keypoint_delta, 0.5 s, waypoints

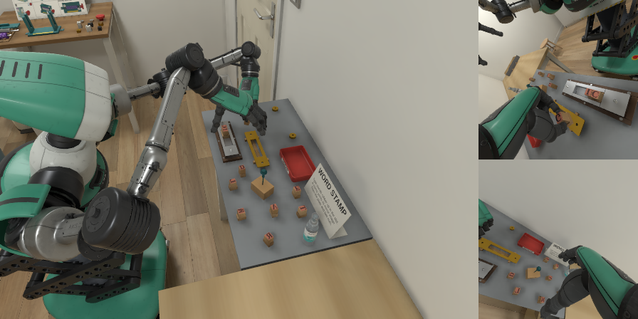R -11 489 586, 0 100 0, 100 0 10, 96, tips 15 -12 123, 21 106 124, 4 106 125, -13 107 122, -28 104 102. L 21 667 857, 17 98 -5, 32 0 95, 7, tips 15 -30 124, 15 -60 126, 7 -45 63, -10 -43 56, -22 -42 50. Camera 765, -1 72 69, 100 1 0

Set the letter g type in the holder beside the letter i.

L467502494492500466477500494t501486495i502515495m500500500r500500500l500500500
